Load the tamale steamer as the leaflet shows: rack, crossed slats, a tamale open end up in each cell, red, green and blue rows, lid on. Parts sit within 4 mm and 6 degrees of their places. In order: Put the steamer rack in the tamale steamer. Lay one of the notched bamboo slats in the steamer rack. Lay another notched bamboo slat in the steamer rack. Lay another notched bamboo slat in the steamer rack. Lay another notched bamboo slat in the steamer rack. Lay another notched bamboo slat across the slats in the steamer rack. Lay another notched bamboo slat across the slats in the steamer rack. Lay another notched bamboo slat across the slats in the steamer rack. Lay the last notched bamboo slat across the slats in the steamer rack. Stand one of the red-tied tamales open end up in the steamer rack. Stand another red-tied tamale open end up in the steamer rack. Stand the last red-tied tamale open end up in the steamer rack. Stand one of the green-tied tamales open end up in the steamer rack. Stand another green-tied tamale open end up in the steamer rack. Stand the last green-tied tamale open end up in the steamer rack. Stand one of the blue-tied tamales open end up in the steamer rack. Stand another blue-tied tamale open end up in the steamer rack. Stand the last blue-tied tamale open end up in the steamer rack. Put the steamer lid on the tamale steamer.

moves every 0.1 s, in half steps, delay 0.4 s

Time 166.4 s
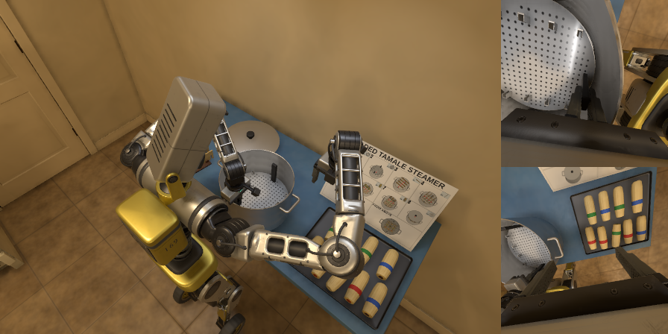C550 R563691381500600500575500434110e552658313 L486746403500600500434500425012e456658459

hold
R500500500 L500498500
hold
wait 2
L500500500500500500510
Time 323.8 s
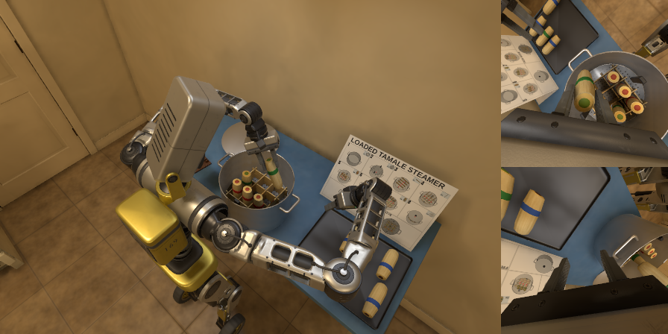C550 R576724384469591527405473484057e555677307 L518703416532591472405532497036e442664473

R596564461473560481500e513500541 L475506518510446526500
R590566462477556480500e513504543 L477506516512448524500
R565574475484540485500e509510540 L477506516512452522500
R537582486491522490500 L477506514511462516500
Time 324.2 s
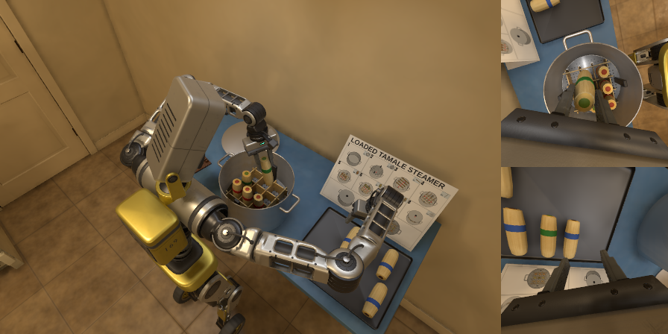C550 R597738375485598513407482531057e557677313 L513704419517598485409510459036e444656469

R517562495 L482502513507478509500
R504536499 L486502510501492504500
R500514502500500498500 L493500505500498500500
hold
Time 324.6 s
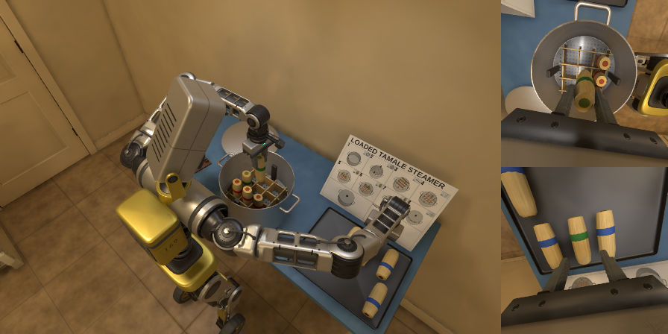C550 R613753368498600501422498562057e560678322 L508706423503600498429500429036e446651464

hold
hold
R498520500 L500534500502500500500e504506501
R498540500 L500568500e511520504
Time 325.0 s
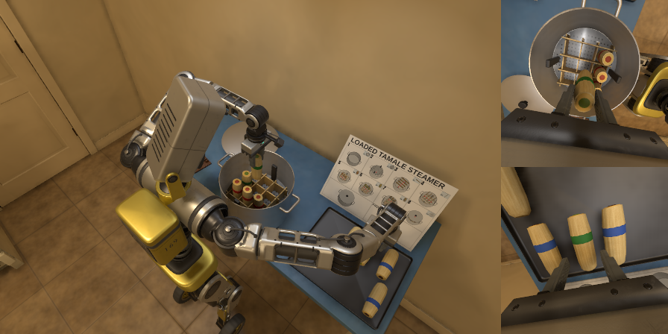C550 R614760368500600500423500564057e561681325 L505706425500600500434500425036e445650464

R500546500 L502586498e515532507
R500538500 L502586500e515534507
R500530502 L498576500
R500520500500500500496 L498560500
R500510500 L500556500
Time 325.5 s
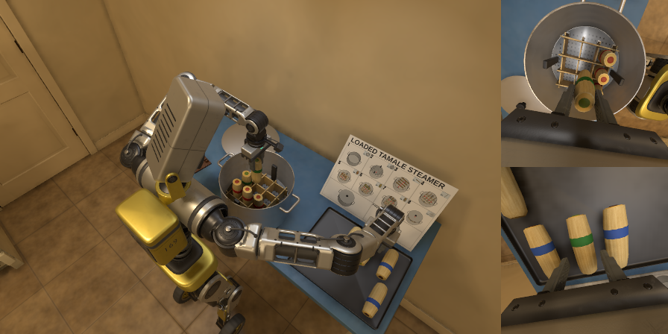C550 R613764368500600500423500564057e561683326 L505714425500600501434501425036e446652465

R500504500500500500496 L500556500
R500500500500500500496 L500548500
R500498500500500500496 L500534500
R500498500500500500496 L500524500
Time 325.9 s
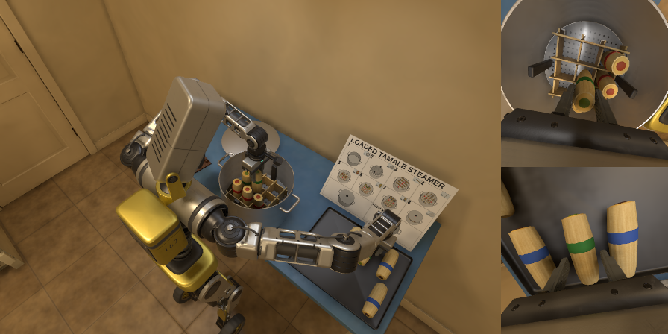C550 R614771368500600500423500564053e561686328 L505732425500600501434501425036e449660466

R500500500500500500496 L500518500
R500500500500500500496 L500510500
R500500498500500500496
L500502500500498500510
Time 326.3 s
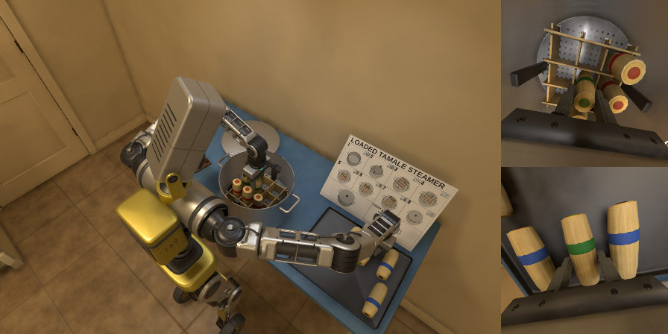C550 R614771368500600500423500564045e562686328 L505741425500600501434501425036e451665467

R500500500500500500496 L500502500500500500507
hold
R500500500500500500496
hold
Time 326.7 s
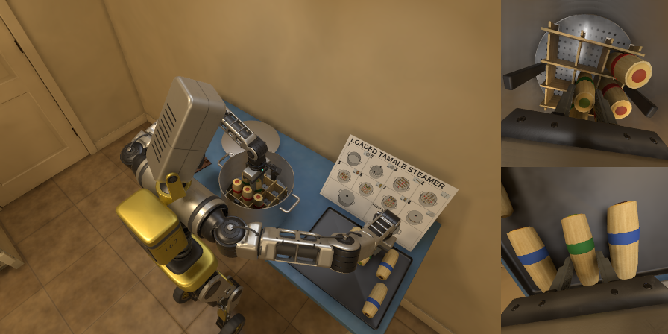C550 R614771368500600500423500564042e562686328 L505743425500600501434501425036e451666467

hold
R500474500 L500478500e496482497
R496446501500502500500 L500454500e492472497
R485422508502508502500 L500430498497510495500e481466503
R467412513505516507500 L503420496493522491500
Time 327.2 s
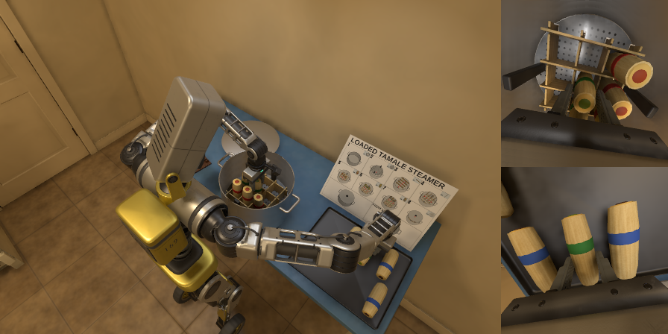C550 R614771368500600500423500564041e561686328 L505743425500600501434501425043e451666467

R443420525510532514500 L509430495489540484500
R421436535511546520500 L514448492486554477517
R410446542512552526500 L516456489486558473500
R407446543511554528500 L518456489489558470500e470512523
